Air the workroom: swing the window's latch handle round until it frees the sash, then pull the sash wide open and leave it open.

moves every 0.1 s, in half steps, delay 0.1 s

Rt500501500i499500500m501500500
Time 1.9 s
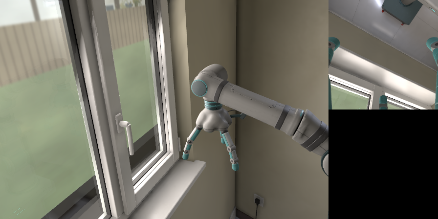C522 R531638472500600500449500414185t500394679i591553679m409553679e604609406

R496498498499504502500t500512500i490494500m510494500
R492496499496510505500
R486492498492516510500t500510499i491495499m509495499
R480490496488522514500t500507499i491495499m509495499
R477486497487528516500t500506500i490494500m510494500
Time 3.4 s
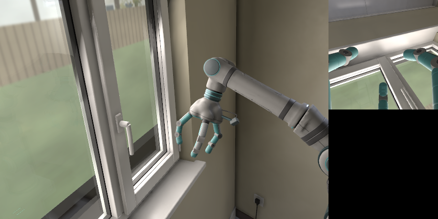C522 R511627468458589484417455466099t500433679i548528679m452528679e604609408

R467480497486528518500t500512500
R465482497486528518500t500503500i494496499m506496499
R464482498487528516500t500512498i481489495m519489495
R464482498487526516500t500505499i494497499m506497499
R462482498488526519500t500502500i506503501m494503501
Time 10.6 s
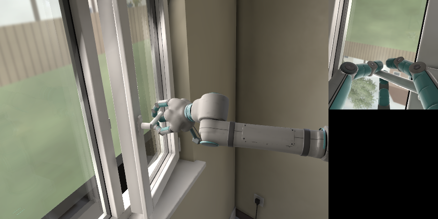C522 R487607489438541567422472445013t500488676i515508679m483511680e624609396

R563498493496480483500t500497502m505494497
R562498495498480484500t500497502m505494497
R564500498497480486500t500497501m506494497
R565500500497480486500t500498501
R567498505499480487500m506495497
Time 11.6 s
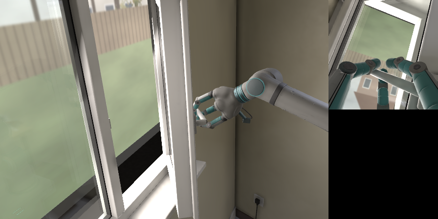C522 R521608489427554543442486420013t500483679i515508679m487507678e634612383

R572500525504482500500
R575498528505484498500m502498498
R575498533506484500500
R573500538506482500500
R573498543506482500500m502498499
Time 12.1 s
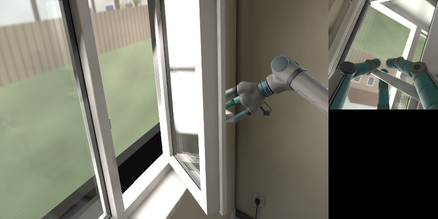C522 R541607497421551533456490411013t500483679i515508679m487508678e625611378

R577498550507480503500m501498499
R576500557507478503500
R571500559506480502500m500496499
R561500557503480503500
R551500551501482503500t500500499m500495499
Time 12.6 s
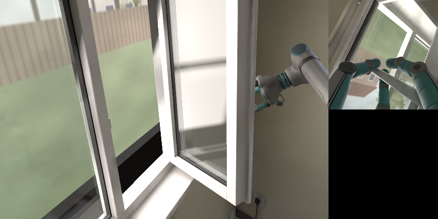C522 R563607512414547519476495403014t500483679i515508679m487509678e614608399

R541500547501484503500
R531500541502486501500t500501499m500496499
R525500534500488500500
R518500525500490500500t500502499
R512500518500494500500
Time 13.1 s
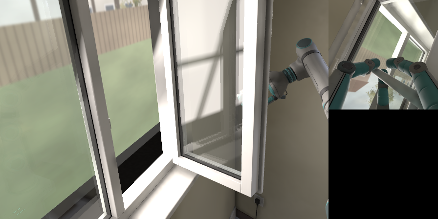C522 R571607521412546509488496401014t500482679i515508679m486508679e616610415

R505498509499496502500
hold
hold
Rt500502500m500498500
Rt500494500i507504500m493503500
R502498501t500481499i517510500m480510499
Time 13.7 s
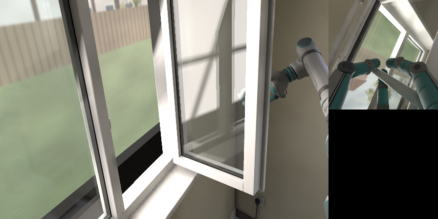C522 R572607522411546506491496401015t500482679i515508679m485507679e617611420

R504498502502502501500t500468498i526515500m467518498
R509498504t500464498i527515500m472518500
R517496507502502501500t500480500m484511501
R532492513503506503500t500494501
R547488517505508504500i503502500
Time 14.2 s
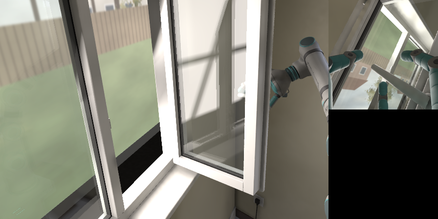C522 R575606524411545509489497401090t500443678i546526679m453527678e617611420

R568484523507510505500
R582482527508514507500
R590482523507516509500
R587482520508514507500
R574486515506512507500
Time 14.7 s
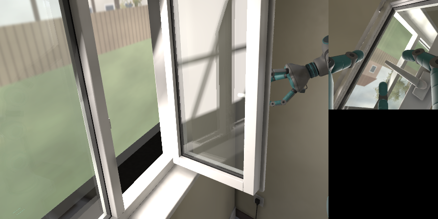C522 R596601530410538522477502403090t500445678i547527679m452527679e622612423

R555492509504510506500
R526496504
R507498503502502501500
hold
hold
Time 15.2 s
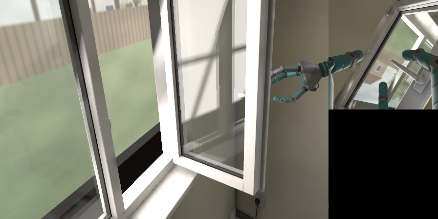C522 R606599533411535529471505404090t500445678i547527679m452527679e625612424

hold
hold
hold
hold
hold
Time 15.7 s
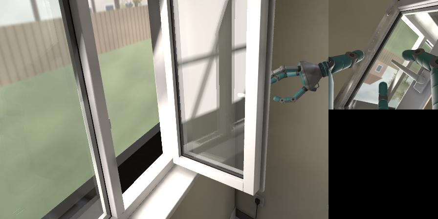C522 R605599533411535529471505404090t500445678i547527679m452527679e625612424

hold
hold
hold
hold
hold
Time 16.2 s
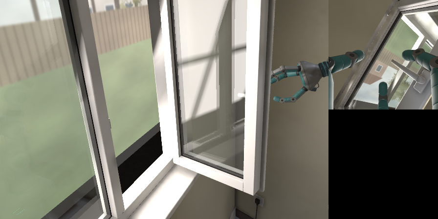C522 R605599533411535529471505404090t500445678i547527679m452527679e625612424

done
